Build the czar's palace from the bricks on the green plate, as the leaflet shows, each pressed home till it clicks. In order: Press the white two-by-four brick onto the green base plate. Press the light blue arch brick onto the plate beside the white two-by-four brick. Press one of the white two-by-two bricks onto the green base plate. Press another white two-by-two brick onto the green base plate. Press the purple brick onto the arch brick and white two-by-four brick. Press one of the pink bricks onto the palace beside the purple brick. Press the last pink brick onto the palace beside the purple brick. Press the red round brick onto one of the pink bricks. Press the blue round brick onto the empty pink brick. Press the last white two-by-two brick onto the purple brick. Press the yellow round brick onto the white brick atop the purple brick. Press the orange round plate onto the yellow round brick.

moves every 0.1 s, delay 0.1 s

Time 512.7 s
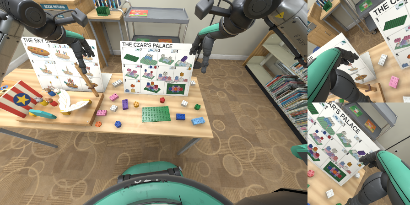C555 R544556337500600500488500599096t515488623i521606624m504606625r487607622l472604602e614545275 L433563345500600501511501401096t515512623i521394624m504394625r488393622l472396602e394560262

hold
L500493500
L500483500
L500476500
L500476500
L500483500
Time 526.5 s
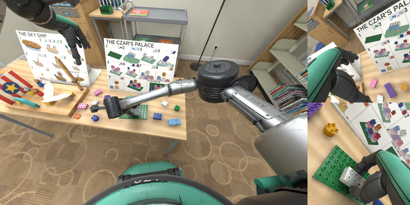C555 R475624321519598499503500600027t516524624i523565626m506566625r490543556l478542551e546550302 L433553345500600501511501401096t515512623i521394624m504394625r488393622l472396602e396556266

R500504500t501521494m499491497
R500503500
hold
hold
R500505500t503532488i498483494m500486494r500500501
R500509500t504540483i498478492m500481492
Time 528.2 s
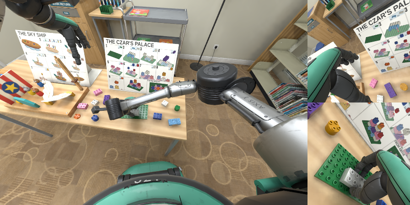C555 R475626321519598499503500600025t515523624i524563624m504563624r490543556l478542551e546551301 L433553345500600501511501401096t515512623i521394624m504394625r488393622l472396602e396556266

hold
R501505499
R501507499
R501511499
R501515499
R501517498
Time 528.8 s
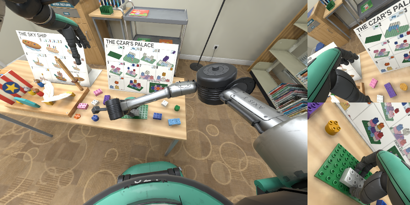C555 R474626321519598500503500600025t515523624i524563624m504563624r490543556l478542551e546552302 L433552345500600501511501401096t515512623i521394624m504394625r488393622l472396602e395556266

R501518498
R501519498
R502517498
R499501502500500500500 L499502503
hold
hold
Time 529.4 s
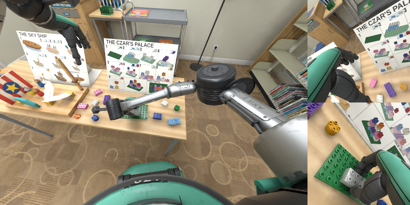C555 R474626322518598500504499600025t514523624i524563625m504564624r490543556l478542551e545551302 L433553345500600501511501401096t515512623i521394624m504394625r488393622l472396602e395556266

hold
hold
Rt505543482i497480493m501483492
Rt502521494i498490497m501491497
Rt500499500i500500499m499500500
Ri500501500m499501500
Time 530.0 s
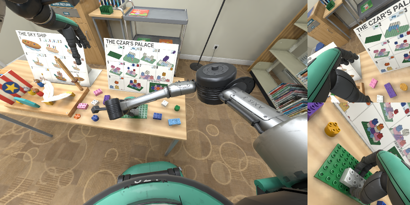C555 R474626322518598500504499600026t514523624i524563625m505564624r490543556l478542551e545551301 L433553345500600501511501401096t515512623i521394624m504394625r488393622l472396602e395556266

Rt500499500i500502500m499501500
R500500499t500499500i500503501m500502500
R500498499t500498500i501505501m500503500
R500493500t500493499i501513501m501511500r500499502l500500502
R500489500t501495500i500514501m501510501r500498506l501498505
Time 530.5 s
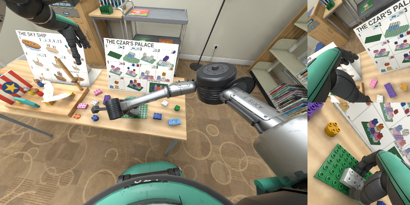C555 R474625321518598500504499600034t514519624i524567625m504568624r490543556l478542551e546551302 L433553345500600501511501401096t515512623i521394624m504394625r488393622l472396602e396556266

R500486500t501498500i500508500m501507501r500499505l501497504
R500487499i500501500m501502500r500499503l501498504
Rr500498503l500500503
R500497500t500501500m501500500r500498503
Rr500499503l500500502
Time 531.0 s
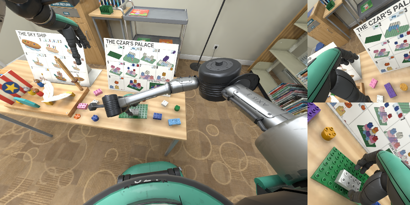C555 R474620321518598500504499600046t515516624i524577625m506577625r490540563l478540557e546548302 L433553345500600501511501401096t515512623i521394624m504394625r488393622l472396602e396556266

hold
Rt500503500i500497500m500498500r500501502l501499501
R501499499499500502500t500505500i500495500m500495500
R501498499497500503500i500495500
R501498500497500504500t500504500i500495500m500495500
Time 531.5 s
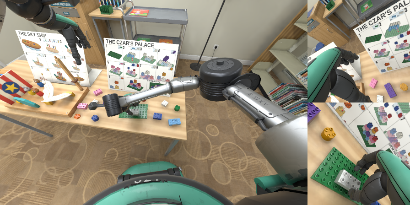C555 R474620321516599498504501600037t515520624i524572625m506573625r490540566l479539559e548548303 L433553345500600501511501401096t515512623i521394624m504394625r488393622l472396602e396556266

R501498500497500504500t500504500i500495500m500495500
R501498499497500505500i500495500m500495500
R501498499497500505500t500504500i500495500m500495500
R500499500498500504500t500504500i500495500m500495500
R501500500498500504500t500504500i500495500m500495500
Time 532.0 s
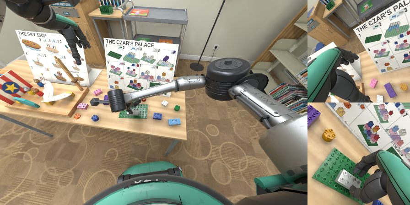C555 R474619321508599494504506600024t515526624i524564625m506565625r490540566l479539559e552548303 L433553345500600501511501401096t515512623i521394624m504394625r488393622l472396602e396556266

R501500500497500504500t500504500i500495500m500495500
R501500500497500505500t500504500i500495500m500495500
R501500500497500505500t500504500i499495500m500495500
R500500500497499504500t500504500i499494500m500495500
Rt500504500i500494500m500495500
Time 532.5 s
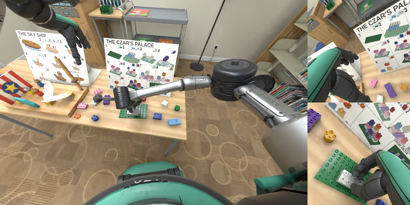C555 R474619321501599489502511599011t516531624i524556626m506557625r490540566l479539559e557549303 L433553345500600501511501401096t515512623i521394624m504394625r488393622l472396602e396556266

R500500500500500501500t499504500i500494500m500495500
Rt499505500m500495500
Rt500505500
Rt500505500
R500502501t500505500
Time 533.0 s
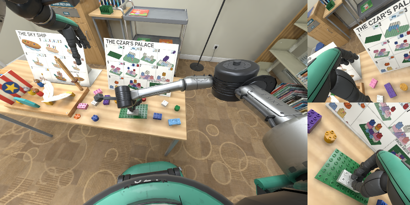C555 R474619321500599489502511599000t515538624i524551626m506551625r490540566l479539559e558549303 L433553345500600501511501401096t515512623i521394624m504394625r488393622l472396602e396556266

R500505501t500505500
R500508501t501510497i499495498m500495498r500500499
R500509500t502521491i497489495m499490494r500500497l500500498
R500509499t501513494i498494497m499493496l501500497
R501511498t501505498i499498499m499497499r500500497
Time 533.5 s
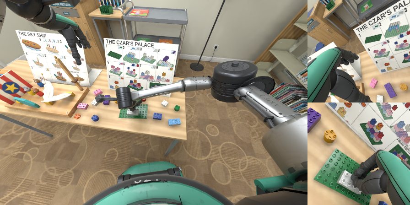C555 R474621322499599489503511599000t515543624i523548625m507549625r490540564l479539558e557550303 L433553345500600501511501401096t515512623i521394624m504394625r488393622l472396602e395556266

R501511497t501502499i500501500m499500500r500500497l501500497
R501509497i501500500r500500497
R501502496t500503499r499501498l500501498
R501495496l499501499
R500489498r499502500
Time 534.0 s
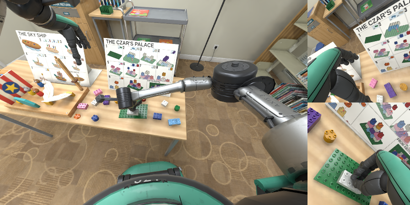C555 R474621321500599489502511599000t514541624i524550625m505550625r490540560l479540554e557550303 L433553345500600501511501401096t515512623i521394624m504394625r488393622l472396602e395556266

R500485500r500501500
R500489500
Ri499499500l501500501
R500499500
Rt500503499m501498499
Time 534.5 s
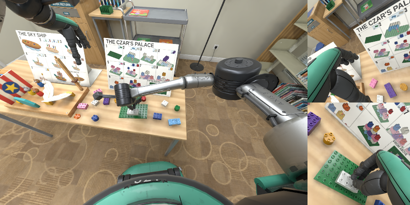C555 R474617321500599489502511599000t514541624i524550625m506550625r490541560l479540555e558548303 L433553345500600501511501401096t515512623i521394624m504394625r488393622l472396602e396556266

hold
Lr500502500
Li501500500m501500500r500520501l501508504
Li502500500r501551487l503537506
Li502500500m502500500r502562457l507561486
Lr502541448l506552460
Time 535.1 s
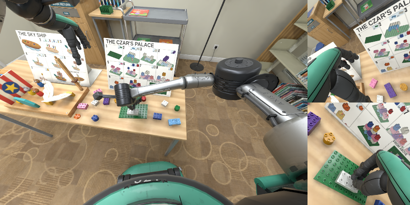C555 R474617321500599489502511599000t515541624i524550625m507550625r490541560l479540555e558548303 L433553345500600501511501401096t515512623i522395624m505394625r488433616l474422609e396556266

Ll504525456
Lr501501485
Lr500500495l500500492
R502499500 Lt500498501i500506501m500503500r500500497l500500495
R515497501m499499499 Lt500495501m500505500
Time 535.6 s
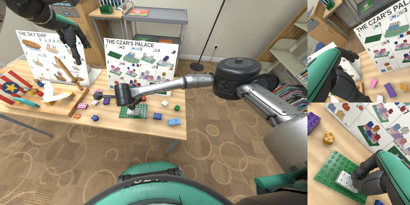C555 R474617321500599489502511599000t515541624i524550625m507550625r490541560l479540555e558548303 L433553345500600501511501401096t515512623i523395624m506394625r490460567l478462563e396556266

R531493503e531497498 L502500499t500496501m500505500
R548490504501500500500 L514503495500503500500t500497501m500501500
R559487505502500500500 L529507489500507500500t500493501i500503500m500502500r500499499l501499499
R566486505503500500500 L544513483500512500500t500498500i501500500r500499500l501500500
R567485505503500499500 L553516479500517500500t500497500i500502500m500502500
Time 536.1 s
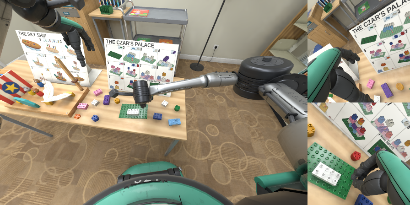C555 R496612323499600491502509600000t515541624i524550625m506550625r490541560l479540555e583543299 L441555342500600501504501400088t515504625i523402625m506399625r490460566l479461559e398559266

R567485505503500499500 L559519477500521500500t500502499i500499500
R568485505503500500500m500498500 L560521477500524500500i500499500
R568486505503500500500 L560523477499526499500
R568486505502500499500 L560523477499528499500
R566486506502500499500 L560524477499529499500
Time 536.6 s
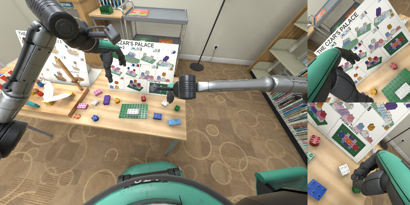C555 R531605326499600497502503600000t515541624i524550625m506550625r490541560l479540555e614536277 L472566330500600500464500407090t515505624i524401625m506400625r490459566l479461560e406567269

R563487505502500500500 L559525477500530499500
R551489504 L557528477500530499500
R537492503501501499500 L556530478500530499500
R519495502 L555532479500529500500
R507499501 L554535480500528500500
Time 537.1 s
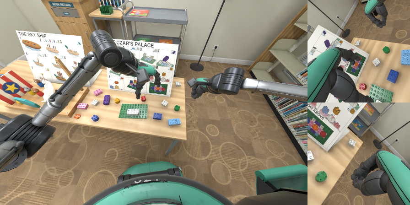C555 R557599329500600500502500600000t515541624i524550625m506550625r490541560l479540555e625533255 L502581319500600500421500439090t515505624i524401625m506400625r490459566l479461560e418574272

R501500500500500500500 L552540481500527499500
R500500500 L548544482500525499500
L541548484500521499500
L532550487500517499500
L518545493500512500500
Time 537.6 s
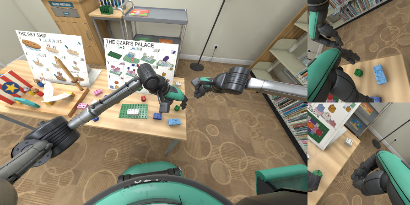C555 R557599329500600500502500600000t515541624i524550625m506550625r490541560l479540555e626533255 L527603309500600500402500479090t515505624i524401625m506400625r490459566l479461560e432580271

L508535497500507500500
L502520500
hold
hold
L499500500
